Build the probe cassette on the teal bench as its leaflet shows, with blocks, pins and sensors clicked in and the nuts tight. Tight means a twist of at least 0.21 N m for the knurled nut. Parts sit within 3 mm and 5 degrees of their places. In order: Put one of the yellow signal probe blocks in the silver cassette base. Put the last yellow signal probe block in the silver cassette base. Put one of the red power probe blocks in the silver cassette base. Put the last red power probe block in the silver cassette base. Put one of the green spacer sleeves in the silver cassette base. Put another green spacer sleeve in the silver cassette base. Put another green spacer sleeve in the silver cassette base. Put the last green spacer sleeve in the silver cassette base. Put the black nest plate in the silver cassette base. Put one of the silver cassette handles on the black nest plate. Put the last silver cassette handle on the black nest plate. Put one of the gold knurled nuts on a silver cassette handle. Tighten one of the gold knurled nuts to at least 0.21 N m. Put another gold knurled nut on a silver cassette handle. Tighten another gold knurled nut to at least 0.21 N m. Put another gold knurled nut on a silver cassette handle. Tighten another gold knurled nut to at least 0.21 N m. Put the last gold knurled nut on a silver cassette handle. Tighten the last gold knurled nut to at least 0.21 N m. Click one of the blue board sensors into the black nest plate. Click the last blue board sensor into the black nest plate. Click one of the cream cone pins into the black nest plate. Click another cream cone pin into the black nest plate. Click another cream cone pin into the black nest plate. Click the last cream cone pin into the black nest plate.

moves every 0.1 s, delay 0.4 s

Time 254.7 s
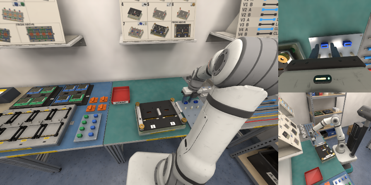C543 R584632363500600500599500512038e553523291

R500500500500500500462
hold
hold
hold
hold
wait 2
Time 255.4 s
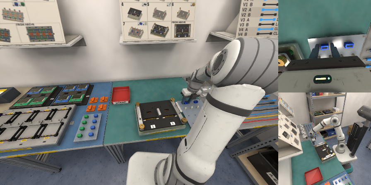C543 R584634363500600500599500512038e554523293

hold
R500495500
R500489500
R499482500
R498476499
R495466496
R490458493
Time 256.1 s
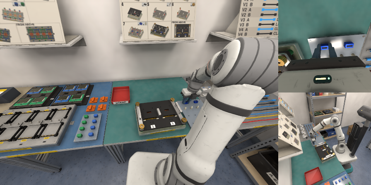C543 R584634363500600500599501512025e553523293

R480457487
R471462481500499500500
R462473475
R457484471499499501500
R455494470499499501500
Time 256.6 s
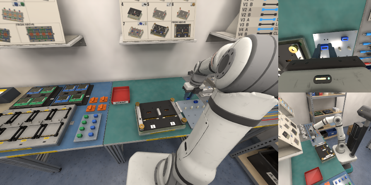C543 R582618361500600500599500512025e549520284

R455501470
R454505470500499500500
R453507470
R453507469500499501500
R454507469
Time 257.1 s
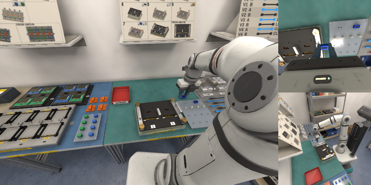C543 R563606348500600500599500514025e540517264

R455508470499499501500
R456509471499499501500
R460511474
R466512478
R474514484
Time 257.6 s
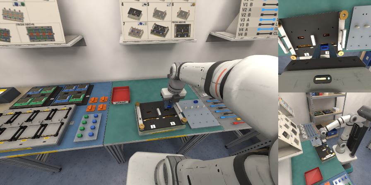C543 R539609332501600500599499515025e539518245

R481515488500499501500
R489513493
R495509497
R498505499
hold
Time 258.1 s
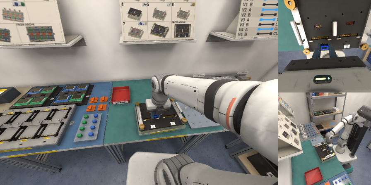C543 R521615319501600500599499516025e547520238

hold
hold
R500501501
R501504501
R501506500
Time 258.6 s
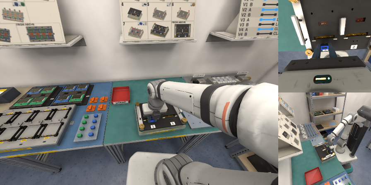C543 R518619317500600500599500517025e547520239

R500506500
R500505500
R500505500
R500505500
R500505500
R500506500
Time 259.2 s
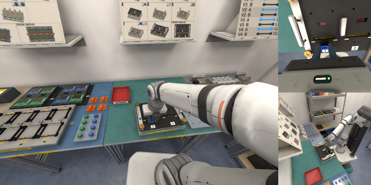C543 R518621317500600500599500517025e547520241

R500506500
R500507500
R500508500
R500507500
hold
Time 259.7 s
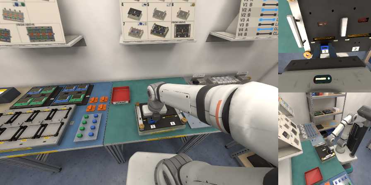C543 R518623317500600500599500517025e547519241

hold
R500503500
R500502500
R500500500
R500498500
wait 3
R500500500
hold
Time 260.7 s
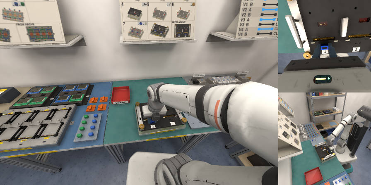C543 R518623317500600500599500517025e546519242

hold
hold
R500500500500500500510
R500500500500500500508
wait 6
R500492500
R501484501
R503477502
R508475504
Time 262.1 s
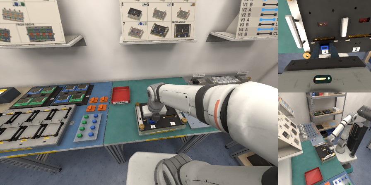C543 R518623317500600500599500517033e546519242

R521478511
R534484518500500500505
R544491523
R549495525500501499500
R551497526
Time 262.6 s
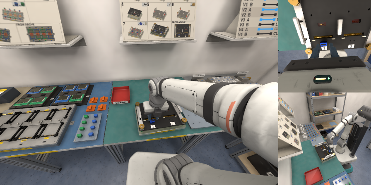C543 R519616318500600500599500517033e547520237

R551499527500501499500
R552500527500501499500
R552500527
R552500527500501499500
R551500526
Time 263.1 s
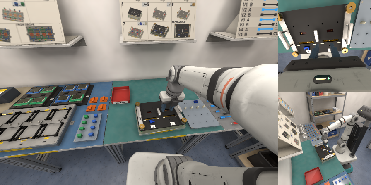C543 R541610330499600500599501516038e539519243

R551500527
R551500527500501499500
R551501527
R551504526500501499500
R549511525
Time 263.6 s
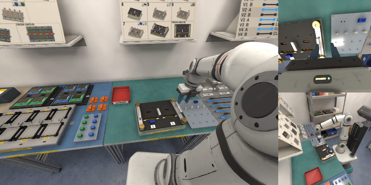C543 R567609344499600499599502514038e540517263

R546519524
R536527519
R525532513500501499500
R514531508
R507527504
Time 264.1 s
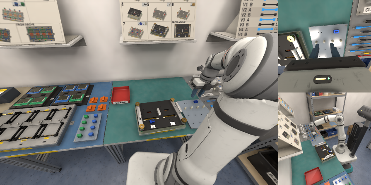C543 R591610357499600499599501513038e551520283

R503519501
R501512500
hold
R500502500
hold
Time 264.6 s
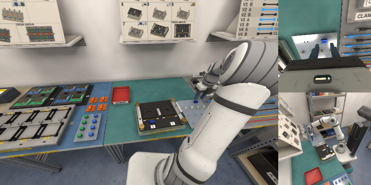C543 R605625364499600499599501512038e561526295

hold
R498503501
R496507502
R497511502
R499512501
R499509500501500500500
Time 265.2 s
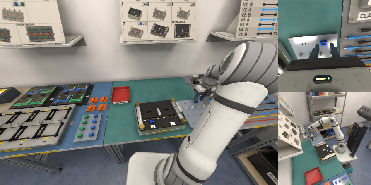C543 R605628364500600499599501512038e562526296

R499506500
R500502500
hold
R500500500500500500462
hold
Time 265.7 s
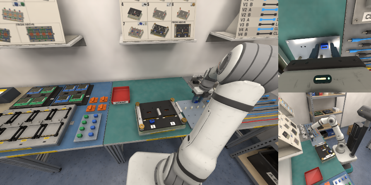C543 R604633365500600499599501512038e562527298

hold
hold
hold
hold
hold
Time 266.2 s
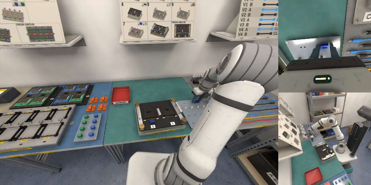C543 R604634365500600500599500512029e563527298

hold
R500496500
R500490500
R500483500
R499476499
R496466497
R492458494
R484455489
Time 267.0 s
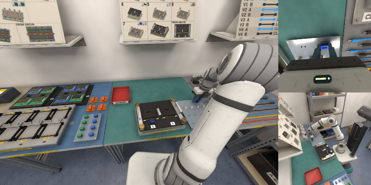C543 R604633365500600500599500512025e562527297

R476459483500499500500
R467470476
R461482471499499501500
R457493469499499501500
R456499469
